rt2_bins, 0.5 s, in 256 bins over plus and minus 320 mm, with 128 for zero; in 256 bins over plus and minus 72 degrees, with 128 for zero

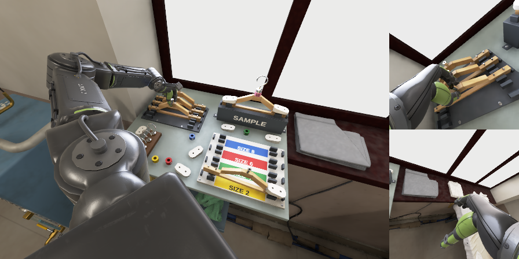R 579 -113 399, 0 0 -100, 100 0 0, 96, tips 15 -12 123, 21 106 124, 4 106 125, -13 107 122, -28 104 102. L 378 691 84, 0 0 -100, -81 -58 0, 9, tips 15 -33 124, 24 -57 126, 6 -58 125, -10 -41 57, -22 -41 51. Base. Head 54 48. Camera 69 68 640, 39 54 -74, 81 -59 0

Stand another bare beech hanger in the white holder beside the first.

0 128 128 128 128 128 128 0 128 128 128 128 128 128 128 128 128 128 128 128 128 128 128 128 127 144 128 128 128 255 128 130 129 128 127 129 128 127 129 128 128 128 128 128 128 128 128 128 128 128
